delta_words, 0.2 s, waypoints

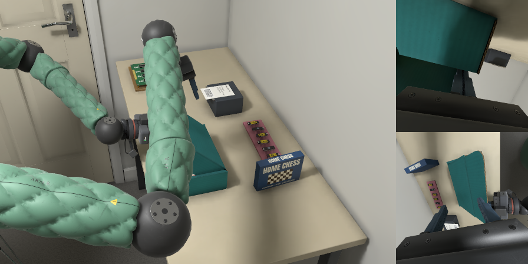R -41 668 976, 26 96 8, -92 27 -27, 70. L -79 843 1073, 94 17 30, -32 5 95, 2. Base. Camera 944, 0 63 78, 100 0 0

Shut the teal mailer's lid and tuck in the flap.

R right 1 down 4 L right 1 down 1 tipleft 1 open 2 B499500500
